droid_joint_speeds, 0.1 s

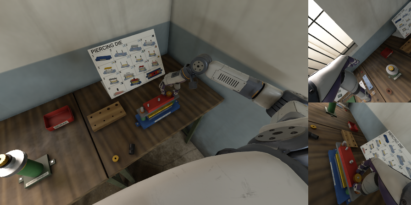R joints 25 62 -31 107 81 -59 -27, 501 -287 987, 2 1 -100, 61 79 2, 32, tips 15 23 125, 24 70 125, 7 70 125, -10 40 66, -21 39 59. L joints -1 87 58 103 92 -110 11, 358 515 1380, 0 0 -100, -100 0 0, 96, tips 15 12 123, 21 -106 124, 4 -106 125, -13 -107 122, -28 -104 102. Torso joints 810. Base. Head -24 53. Camera 118 -30 1513, 55 -24 -80, -41 -91 0

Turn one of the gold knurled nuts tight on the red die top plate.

[-0.01, 0.00, 0.00, 0.00, 0.00, 0.02, 0.00, 0.69, 0.001, 0.029, 0.000, 0.000, -0.028, 0.000, 0.000, -0.025, 0.000, 0.000, 0.000, 0.000, 0.004, 0.000, 0.009, 0.00, 0.00, 0.00, 0.00, 0.00, 0.00, 0.00, 0.00, 0.000, 0.000, 0.000, 0.000, 0.000, 0.000, 0.000, 0.000, 0.000, 0.000, 0.000, 0.000, 0.000, 0.000, 0.000, 0.000, 0.000, 0.000, 0.00, 0.00, 0.00]
